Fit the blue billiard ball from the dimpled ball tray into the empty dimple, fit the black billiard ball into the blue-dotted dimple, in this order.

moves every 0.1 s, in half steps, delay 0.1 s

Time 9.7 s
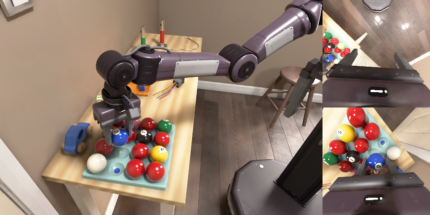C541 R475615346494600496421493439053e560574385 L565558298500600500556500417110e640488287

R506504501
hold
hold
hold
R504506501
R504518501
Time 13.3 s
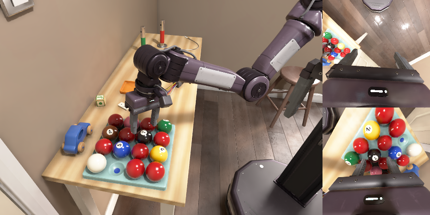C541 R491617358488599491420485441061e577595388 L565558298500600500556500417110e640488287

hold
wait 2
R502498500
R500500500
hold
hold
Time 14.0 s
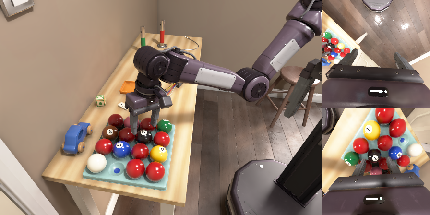C541 R491618358488599491420485441061e577595388 L566558298500600500556500417110e640488287

hold
R502504500
R502516500
R504530501500502502500
R504540501
R502536500
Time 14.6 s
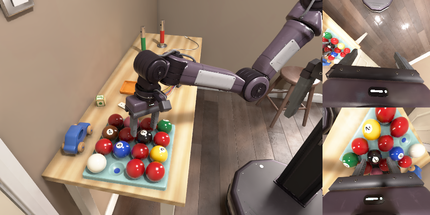C541 R491623358488599491420485442061e579597390 L566558298500600500556500417110e640488287

R502528498
R502518498
R504512499
R504506501
hold
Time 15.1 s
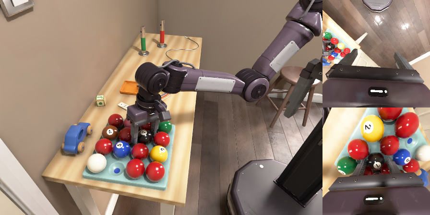C541 R491630358487599491420485442061e580599391 L566558298500600500556500417110e640488287

R502498500
hold
R502496498500500500486
hold
hold
hold
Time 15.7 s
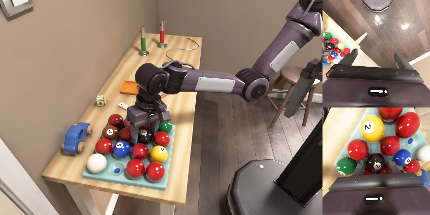C541 R491630358488599491420485442054e580598391 L566558298500600500556500417110e640488287

hold
hold
R502496500
R502484500
R502466500
R502440498
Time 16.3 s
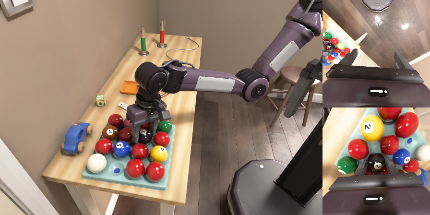C541 R491627358488599491420485442053e579598391 L565558298500600500556500417110e640488287

R499422492
R480432464499498504500
R458456436497498506500
R445478420495500505500
R441492415495498505500
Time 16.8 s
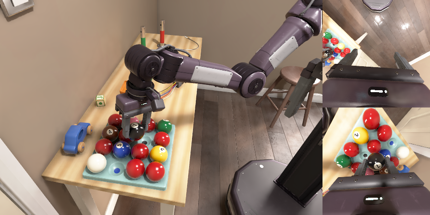C541 R481613343485598489421481442053e569587385 L565558298500600500556500417110e640488287

R448498424495498507500
R460500438
R478508464
R492514487499500504500
R498510498
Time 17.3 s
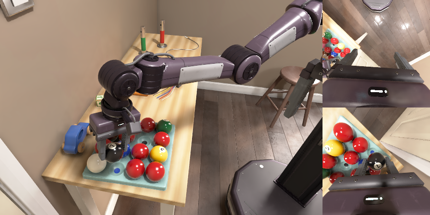C541 R472615332482598487422478441053e562573381 L566558298500600500556500417110e640488287

R502502500
hold
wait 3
R508496499
hold
hold
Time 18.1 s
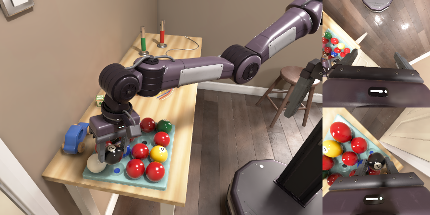C541 R472616331482597487422478441053e562574381 L566558298500600500556500417110e640488287

hold
R504504503498500500500
R503516505
R506534503
R504544501500500502500
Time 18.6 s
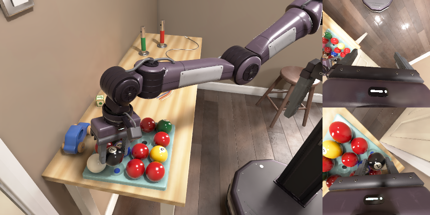C541 R472622332482597486422477442053e562575382 L566558298500600500556500417110e640488287

R504542501
R504530501
R504520501
R506512501
R506504501
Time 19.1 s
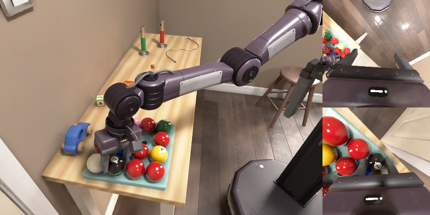C541 R472629332482597486422477442053e563576383 L566558298500600500556500417110e640488287

hold
hold
R504498499500500500514
R504498499500500500508
hold
hold
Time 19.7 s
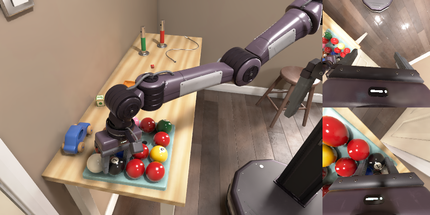C541 R472630332482597486422477442054e563576383 L566558298500600500556500417110e640488287

hold
hold
hold
R506496503
R506490501
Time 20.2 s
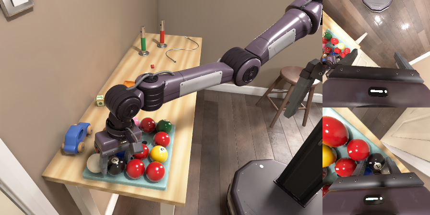C541 R472630332482597486422477442061e563576383 L566558298500600500556500417110e640488287

R504480501
R504460501
R504438501
R512422504
R521414508
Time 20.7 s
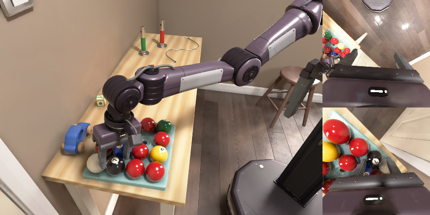C541 R472619332482597486422477442061e563576382 L566558298500600500556500417110e640488287

R530420513
R534434516
R532454514
R523470510
R515484507
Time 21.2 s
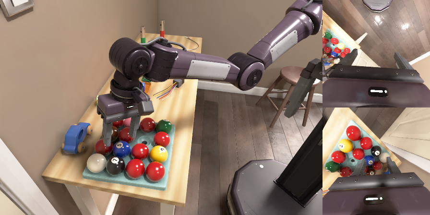C541 R479602335481597486422476442061e566580381 L566558298500600500556500417110e640488287

hold
hold
hold
hold
hold
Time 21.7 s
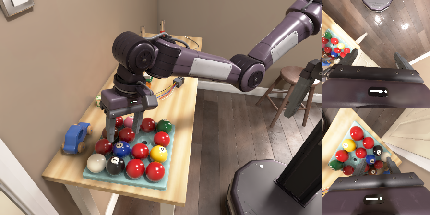C541 R480601336482597486422477442061e566580381 L566558298500600500556500417110e640488287

hold
hold
hold
hold
